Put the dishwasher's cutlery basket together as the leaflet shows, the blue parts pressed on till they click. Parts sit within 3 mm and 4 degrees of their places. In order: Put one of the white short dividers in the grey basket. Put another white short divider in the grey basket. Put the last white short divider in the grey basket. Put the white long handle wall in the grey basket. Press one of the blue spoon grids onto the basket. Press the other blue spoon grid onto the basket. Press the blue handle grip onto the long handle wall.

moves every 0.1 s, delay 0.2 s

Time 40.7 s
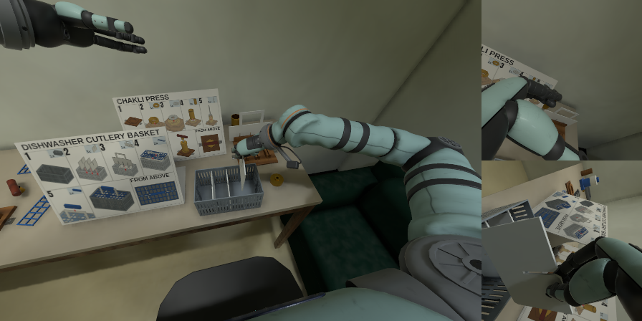C550 R502591336487588546401494484000t513534605i518546605m503545605e602562307 L455516333594522527534460415080t513510603i518411604m503411605e373527254 E488546

R501507499500495496500t499508497i499494498m501496499
R501509499500496497500
R501509499500497498500
R501508499
R500504499
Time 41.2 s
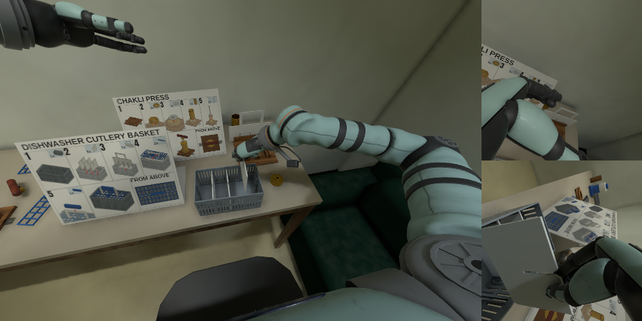C550 R503595336489589544403499478000t513534605i518546605m503545606e601562308 L455516333594522527534460415080t513510603i518411604m503411605e373527254 E488546

hold
hold
R501501498501501501500
R501502498502501501500
R501503498502500501500
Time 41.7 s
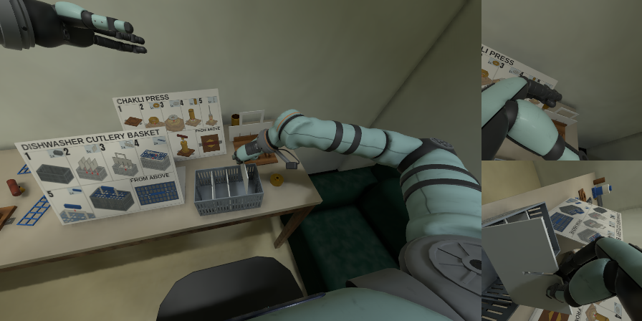C550 R503598336489589544403500476000t512534605i517545605m504545606e600563308 L455516333594522527534460415080t513510603i518411604m503411605e373527254 E488546

R501503498
R500505498
R500506499
R501504499
hold
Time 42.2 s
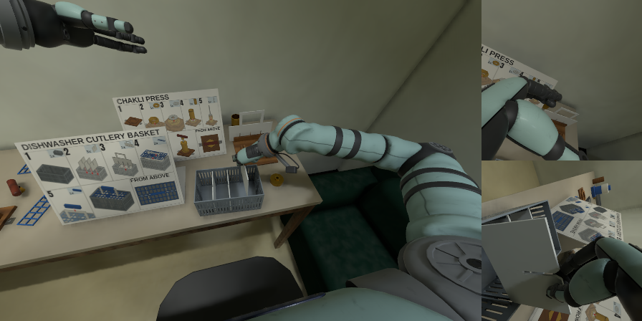C550 R503600336488588546403499477000t512534605i517545605m504545606e601566307 L455516333594522527534460415080t513510603i518411604m503411605e373527254 E488546

R500499499t501509497i500496498
hold
R501498498
R502495496503501501500
R502492494506502502500
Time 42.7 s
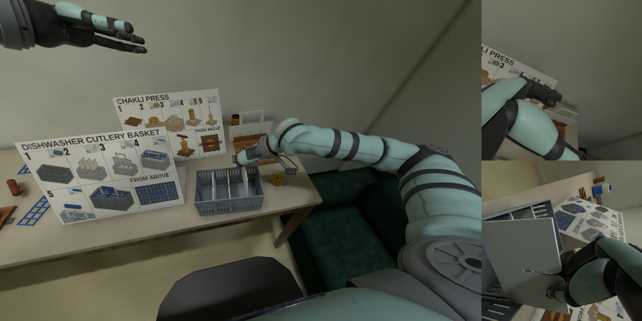C550 R503602336488588546403499477000t512534605i517545605m504545606e601566307 L455516333594522527534460415080t513510603i518411604m503411605e373527254 E488546

R503491493507502503500
R503492494506502503500
R501495496504501502500
R500498498
hold
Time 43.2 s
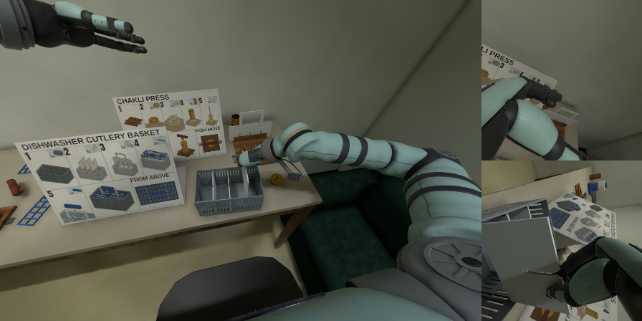C550 R504598334486583554402497480000t513534605i518546605m504545606e604567304 L455516333594522527534460415080t513510603i518411604m503411605e373527254 E488546

hold
R500499500498500498500
R500500500497500497500
R500501500
R500503500
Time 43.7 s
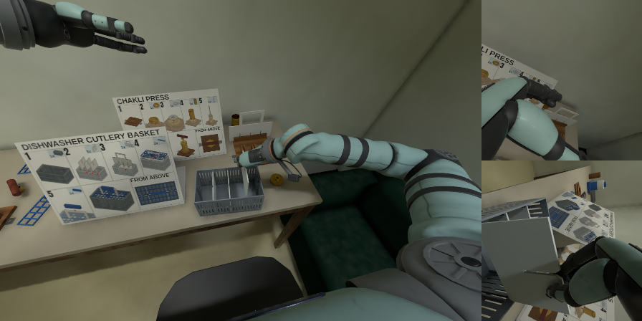C550 R504598334487583554402497480000t513534605i518546605m504545606e604567304 L455516333594522527534460415080t513510603i518411604m503411605e373527254 E488546

R500505499
R501506499
R501504499
hold
hold
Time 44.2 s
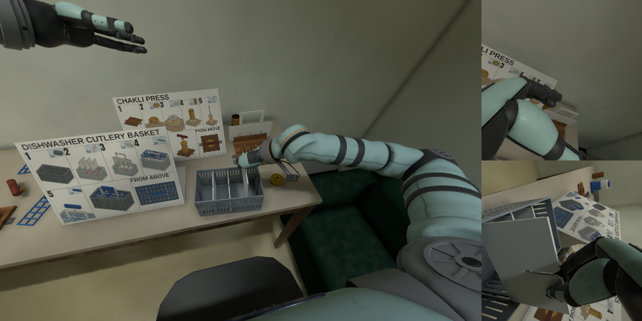C550 R504601334488584553402499480000t513534605i518546605m504545606e603568305 L455516333594522527534460415080t513510603i518411604m503411605e373527254 E488546

hold
R500509499
R500521499
R501528499
R501531499
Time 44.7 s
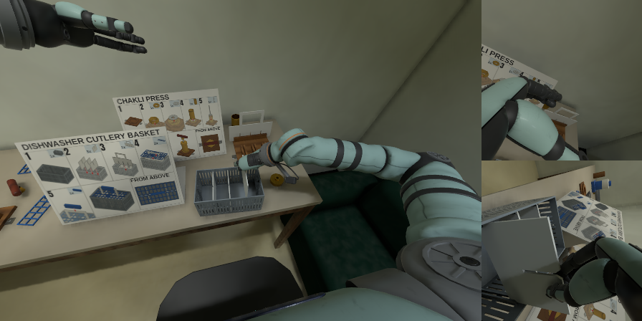C550 R504605334488584553402499480000t513534605i518546605m504545606e603570304 L455516333594522527534460415080t513510603i518411604m503411605e373527254 E488546

R500530499
R500527498
R501520498500500500500
R501512499
R501505499
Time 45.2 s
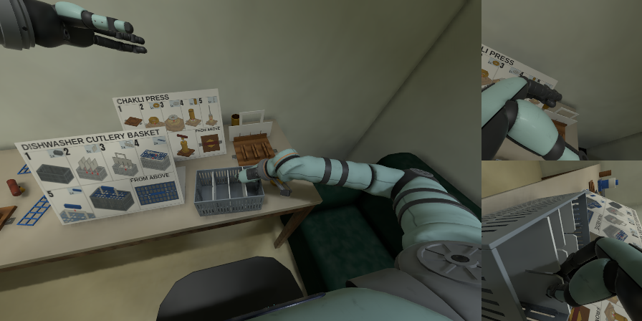C550 R504621334488584553402498480000t513534605i518546605m504545606e602580300 L455516333594522527534460415080t513510603i518411604m503411605e373527254 E488546

hold
hold
R500500499t501506498i500497499
R500501499t500502500i500499500m500499500
Rt500499500i500501500m500501500
R501498500t500499500i500502500m500502500
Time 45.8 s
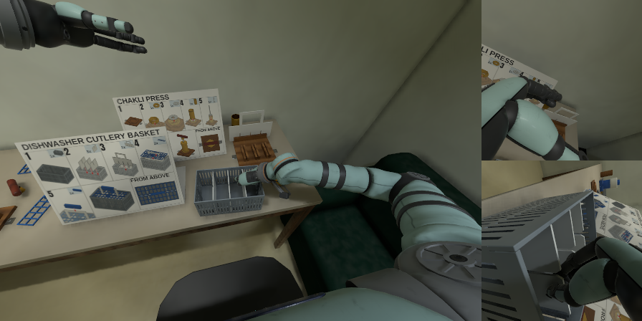C550 R504624334488584553402499480000t512534605i518546605m504545606e602582299 L455516333594522527534460415080t513510603i518411604m503411605e373527254 E488546

R501488500t500498500i500502500m500502500
R500476499t500498500i500503500m500503500
R500466499t500494500i500505500m500506500
R500459499500502500500t500489499i500511500m500511499
R499453499499506500500
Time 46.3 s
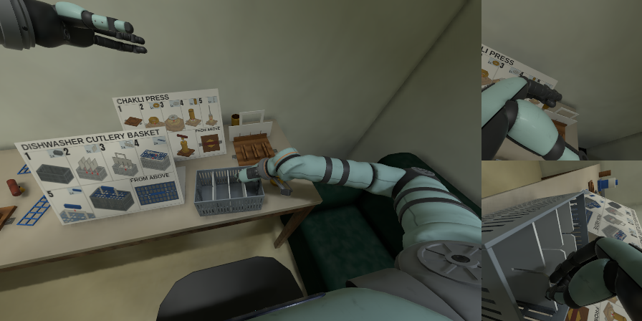C550 R504617334488584553402499480005t512531605i518549605m504548606e602579300 L455516333594522527534460415080t513510603i518411604m503411605e373527254 E488546

R499449499498510500500i500506500
R499447499497514501500
R499446500496517501500
R499446504497518501500e486467517
R499448509497518501500
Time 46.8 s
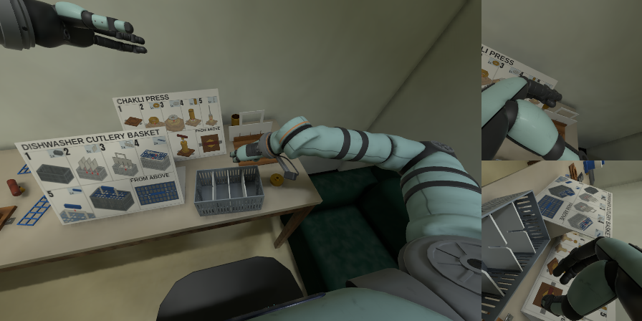C550 R504591334497586551400497498025t512521604i518559605m504558605e601564307 L455516333594522527534460415080t513510603i518411604m503411605e373527254 E488546

R501452518497517501500
R503456526497517502500
R504463535497518502500
R505471543498518502500
R506480548498517502500
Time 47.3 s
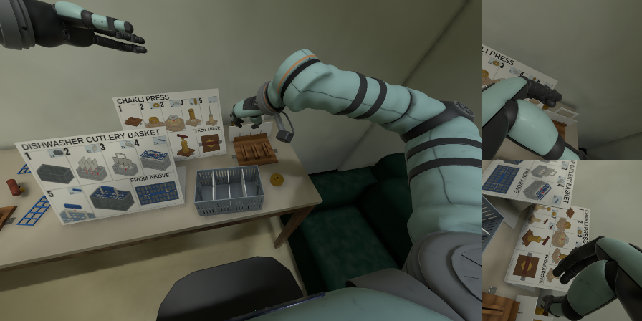C550 R505565344511589544405496532026t512521604i518559605m504559605e594545314 L455516333594521527534460415080t513510603i518411604m503411605e373527254 E488546

R506487550498517502500
R506492551499518502500
R506496552500518503500
R507501552500517503500
R507504551500517503500
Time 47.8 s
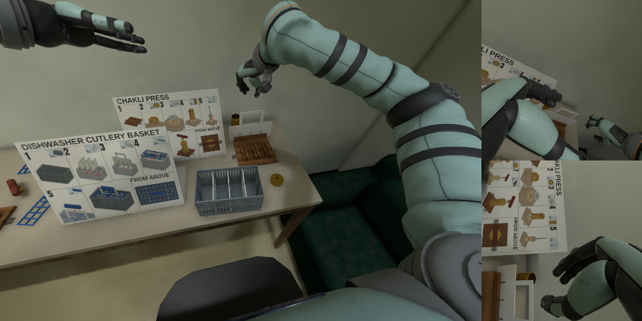C550 R508557371521592534422495562026t512521604i518559605m504559605e585539319 L455516333594522527534460415080t513510603i518411604m503411605e373527254 E488546

R507509550500518503500
R507514549500518502500
R506522547501517502500
R505530542501517503500
R505538533501518503500
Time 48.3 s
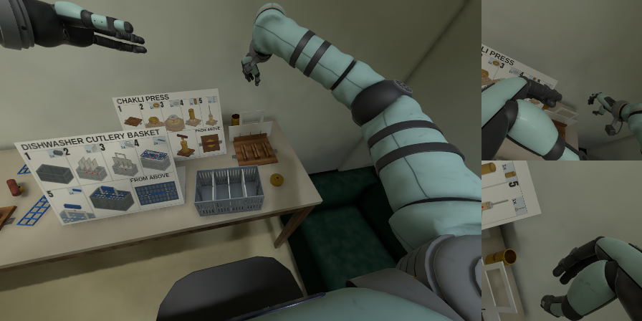C550 R512562399525594522447494585026t512521604i518559605m504559605e569540323 L455516333594522527534460415080t513510603i518411604m503411605e373527254 E488546

R504544524502517503500
R503547515502514502500
R503546506502511501500
R502537501501507501500
R502526499
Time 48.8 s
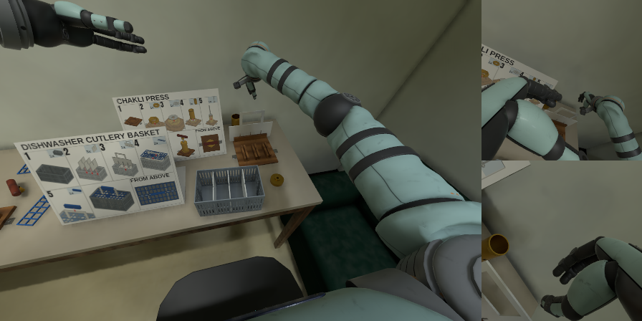C550 R514584414526596514476492597026t512521604i518559605m504559605e552548324 L455516333594522527534460415080t513510603i518411604m503411605e373527253 E488546

R501513498
R501503498501500500500
R501500498
hold
hold
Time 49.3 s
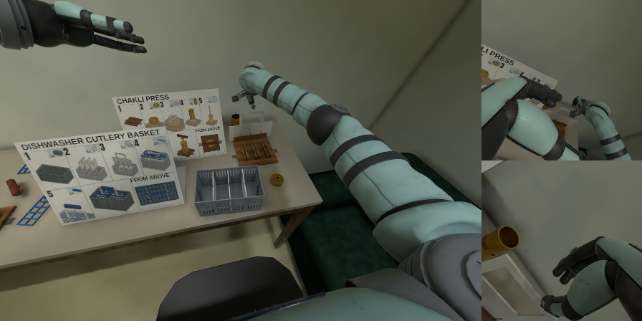C550 R514594414526596514480491598026t512521604i518559605m504559605e550554324 L455516333594521527534460415080t513510603i518411604m503411605e373527253 E488546

hold
R502499498
R503499497
hold
R501498498
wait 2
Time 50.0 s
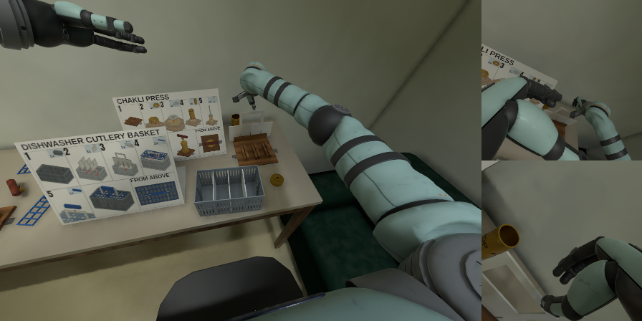C550 R514594414526596514480491598026t512521604i518559605m504559605e551554324 L455516333594521527534460415080t513510603i518411604m503411605e373527253 E488546

R500504498t501503500i500496500m500495500
R500510497
R500514497i500496500m500495500
R501515498t500503501i500496500m500495500
R502512499i500496500m500495500
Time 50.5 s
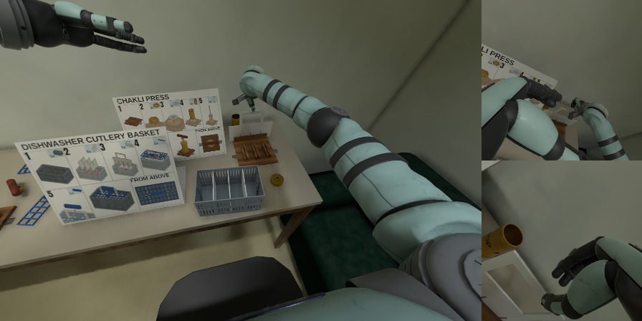C550 R514598414526596514480491598020t513523604i518556605m504554605e551555324 L455516333594521527534460415080t513510603i518411604m503411605e373527253 E488546

R501507499t500503500i500496500m500495500
R500502498t500505500i500496500m500495500
Rt500505500i500496500m500495500
Rt500505500i500496500m500495500
Rt500505500i500495500m500495500
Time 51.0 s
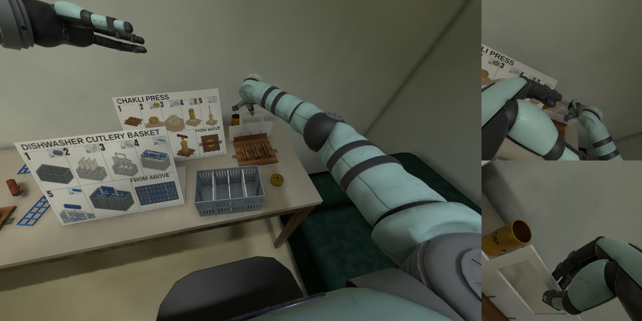C550 R514603414526596514480491598009t513527605i518550605m504547605e549558323 L455516333594521527534460415080t513510603i518411604m503411605e373527253 E488546

Rt500505500i500495500
Rt499500500i500495500m500499500
Rt500504499i500499500m500498499
R502499498t501508497i500498498m500496498
Rt501510497i499497498
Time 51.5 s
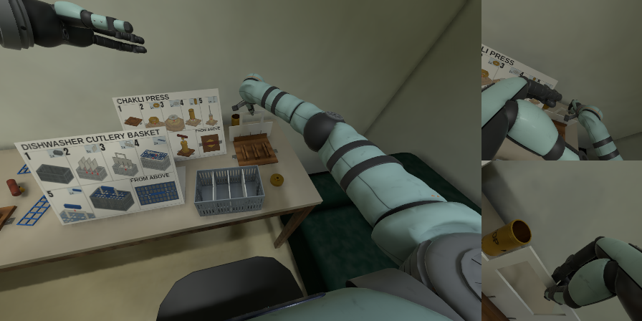C550 R514603414526596514480491598001t513530605i518544606m504544606e549558323 L455516333594521527534460415080t513510603i518411604m503411605e373527253 E488546

Rt501510497i499496498m500495498
R501497498
R501487498
R501475498m501494497
R501465498
R501458498
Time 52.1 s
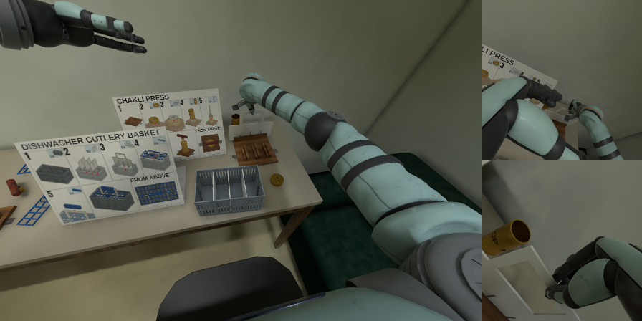C550 R514601414526596514480491598000t513532605i517544605m503544606e550557323 L455516333594521527534460415080t513510603i518411604m503411605e373527253 E488546

R500452498
R501449498500501500500e493472500
R502448498e491469499
R501447496500501500500
R498450488
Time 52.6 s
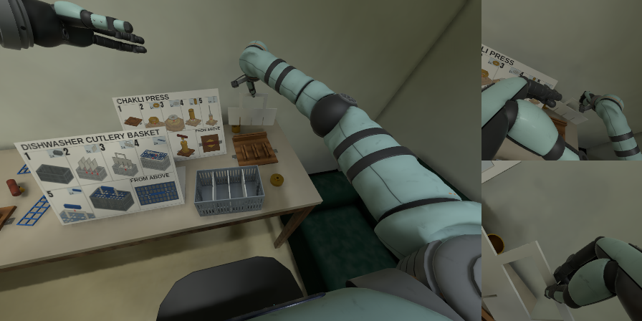C550 R514578414526596514480491598000t514532605i517545605m504542606e550546324 L455516333594521527534460415080t513510603i518411604m503411605e373527253 E488546

R496455478500501500500
R494465466499502500500
R492475456t499509497m500497498
R490484451
R489492449499501500500e518498499
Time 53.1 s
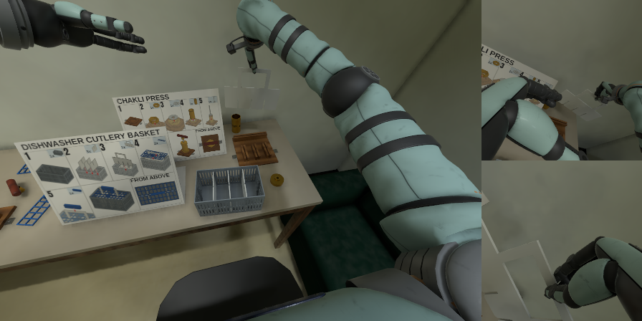C550 R512553405526596513482491598000t514532605i517545605m504542606e553535324 L455516333594521527534460415080t513510603i518411604m503411605e373527253 E488546

R489497449
R488498449498502500500
R488499448
R489500448
R488499448498501500500
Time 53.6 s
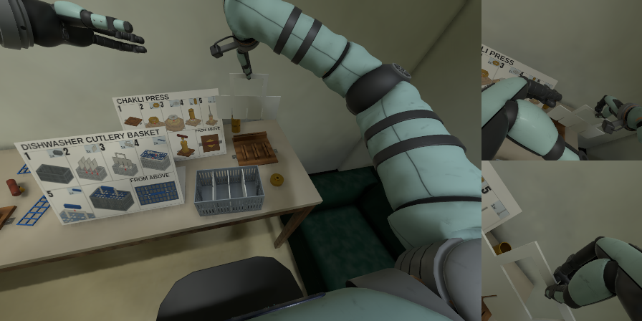C550 R505549378526596513484491598000t513533605i517545605m504543605e563533323 L455516333594521527534460415080t513510603i518411604m503411605e373527253 E488546

R488499448498502500500
R488500448
R489500449
R489503449498502500500
R489507449e482476491
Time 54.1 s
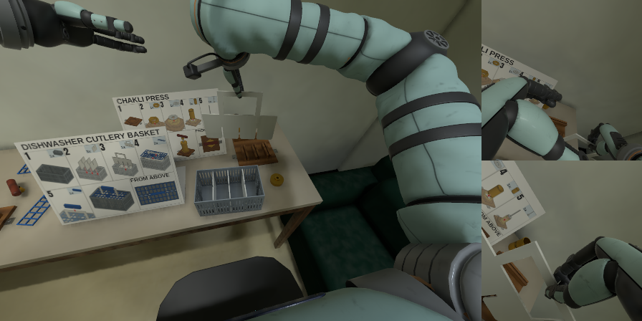C550 R498549350526596513485491599000t513533605i517545605m504543605e564520320 L455516333594521527534460415080t513510603i518411604m503411605e373527254 E488546

R490514452
R491522456498501500500
R493532467498502500500
R496537479e481511505
R499531490e489517508
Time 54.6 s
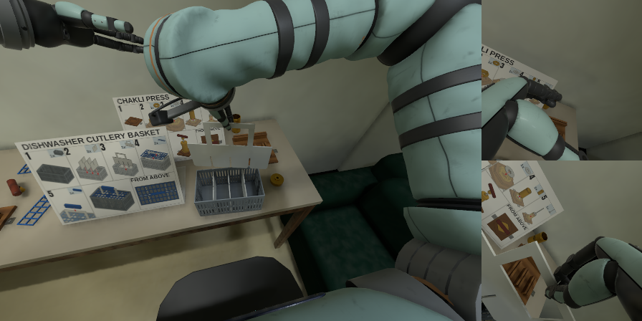C550 R492556325527596511487492599000t513533605i517545605m504543605e556507315 L455516333594521527534460415080t513510603i518411604m503411605e373527254 E488546

R501523496e494516507
R502512498
hold
hold
R501498499
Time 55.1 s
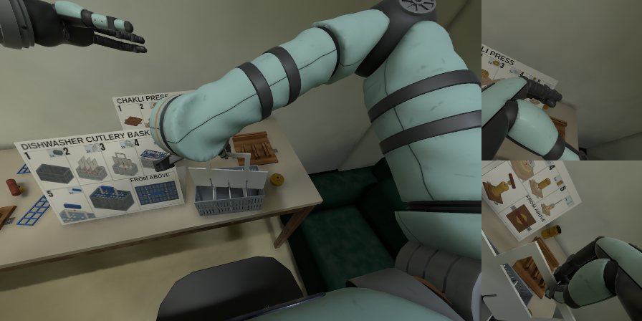C550 R491571319527596510489493599000t513533605i517545605m504543606e550512317 L455516333594521527534460415080t513510603i518411604m503411605e374527254 E488546

hold
R501500505500497500500
R500502510500494500500t498508497m500496498
R500504512500492500500
R501504512500492500500
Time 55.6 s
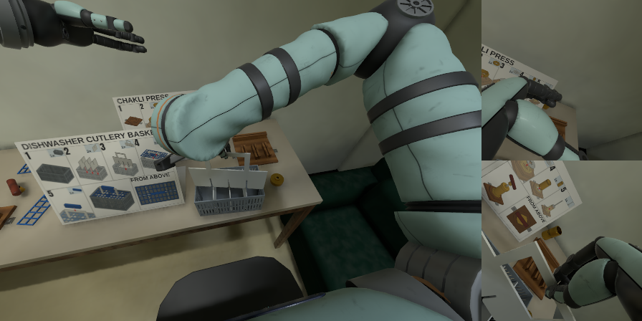C550 R491571320527596510487493599000t513533605i517545605m504543606e551514318 L455516333594521527534460415080t513510603i518411604m503411605e374527254 E488546

R501506511501493500500
R500508508501494500500
R500509504500496500500e505522505
R501508501
R501504499
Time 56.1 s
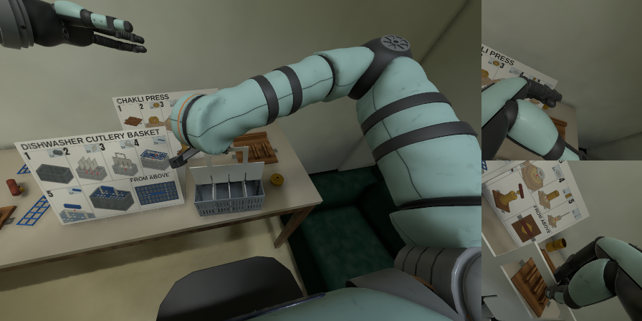C550 R490575326526596514473493596000t513532604i517545605m504543606e555525322 L455516333594521527534460415080t513510603i518411604m503411605e373527254 E488546

hold
hold
R501500498500500501500
R500501498500501502500
R500500498
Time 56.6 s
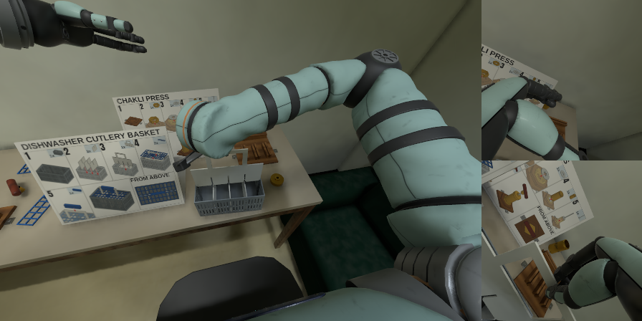C550 R490577327525596514472494596000t513532604i517545605m504543606e556529323 L455516333594521527534460415080t513510603i518411604m503411605e373527254 E488546

hold
hold
R502498500
R503498501
R503499501
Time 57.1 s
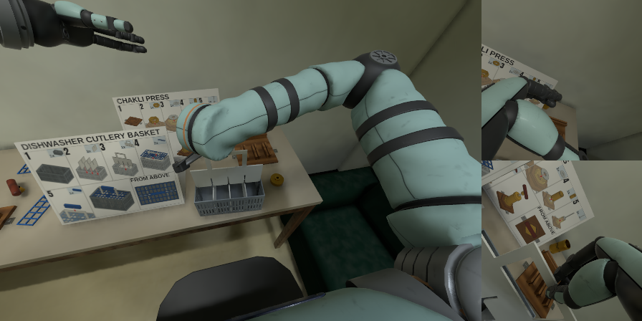C550 R489578327524596514473493596000t513532604i517545605m504543605e555529323 L455516333594521527534460415080t513510603i518411604m503411605e374527254 E488546

hold
hold
R501498499
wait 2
R501501499
R501503499
R501503499
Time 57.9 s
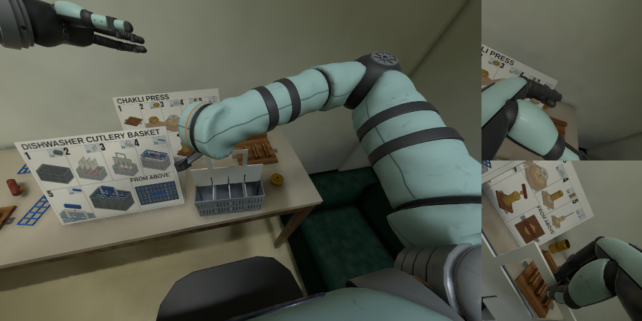C550 R490578327524596514473493596000t513532604i517545605m504543606e556529323 L455516333594521527534460415080t513510603i518411604m503411605e374527254 E488546

R501503499
hold
hold
hold
R501510500499500500500
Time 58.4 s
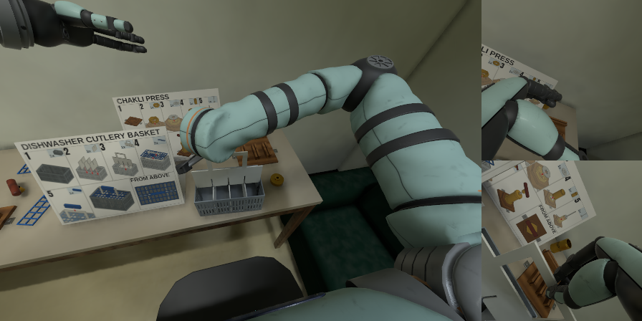C550 R490580327524596514473493596000t513532604i517545605m504543606e556531323 L455516333594521527534460415080t513510603i518411604m503411605e374527254 E488546

R501522502
R501529502499500500500e499529503
R501532500e501533503
R501532499
R501529499
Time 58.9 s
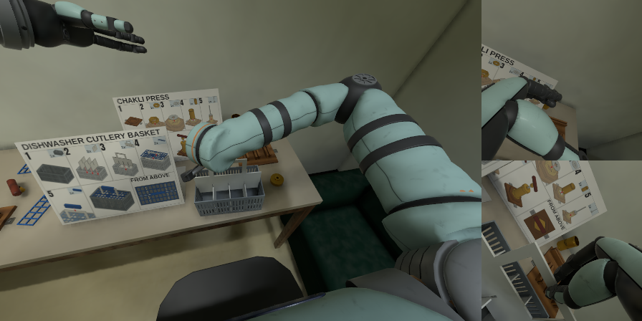C550 R490591328524596512473495596000t513532604i517545605m504543606e556539325 L455516333594521527534460415080t513510603i518411604m503411605e373527254 E488546

R501521499
R501513498
R501505498
hold
hold
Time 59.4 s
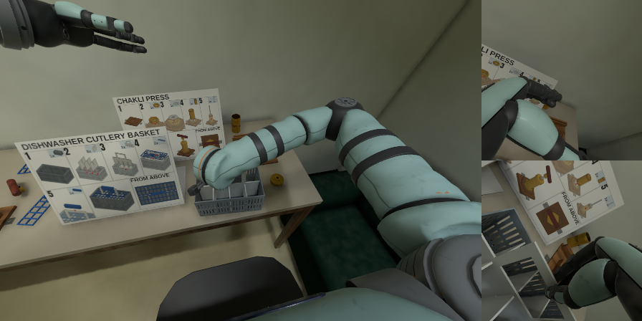C550 R490604328524596512473495596000t512532604i517545605m504543605e555550325 L455516333594521527534460415080t513510603i518411604m503411605e373527254 E488546

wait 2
R501498500
hold
R501499500
hold
R501498499
R501499499t500507498i500497499m500497499
R501500499t500502500i500499500m500499500
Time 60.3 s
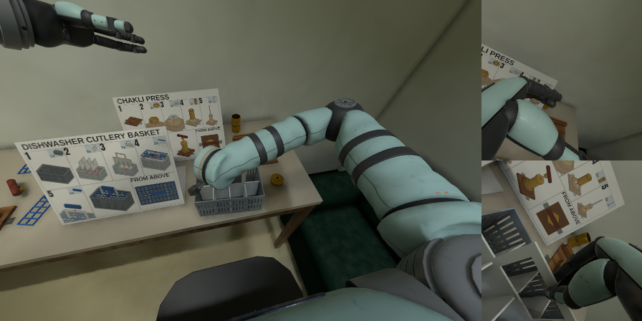C550 R489604329524596512473495596000t512532604i517545605m504543605e555551325 L455516333594521527534460415080t513510603i518411604m503411605e373527254 E488546

R501501499t500499500i500501500m500501500
Rt500499500i500501500m500501500
R501498499t500498500i500502500m500502500
R502490499t500498500i500503500m500503500
R502482499t500494500i500506500m500507500
R501474499t500490500i500511500m500513500
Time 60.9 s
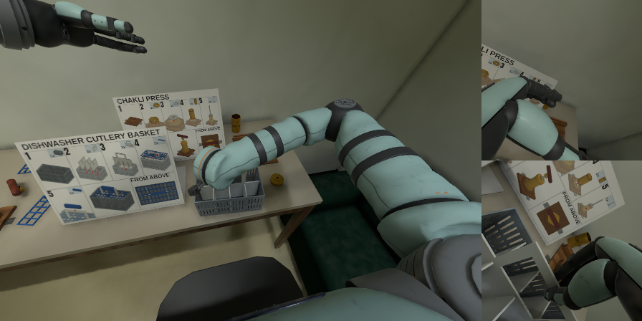C550 R489604329524596512473495596003t512530605i517547605m504545606e555551325 L455516333594521527534460415080t513510603i518411604m503411605e373527254 E488546

R501469499e502480500
R501473499m500508499e503484500
R501481499e500487499
R501489499e501495500
Ri501501500
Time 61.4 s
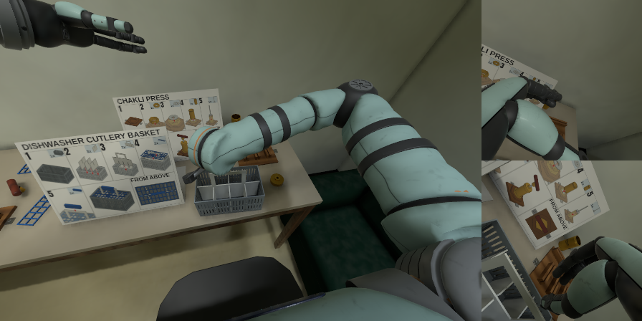C550 R490591329524596512473495596025t512521605i517557605m504558605e556541325 L455516333594521527534460415080t513510603i518411604m503411605e373527254 E488546

hold
hold
hold
B500504501
B501511503
B502519505
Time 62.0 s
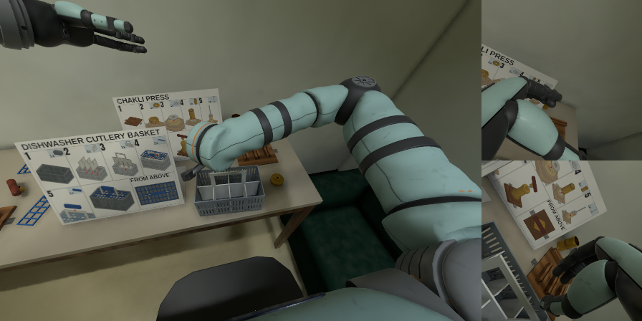C550 R490589329524596512473495596026t512520605i518559605m504559605e556539325 L455516333594521527534460415080t513510603i518411604m503411605e373527254 E488546

B502526507
B503534509
B503541512
B504547513
B504553514
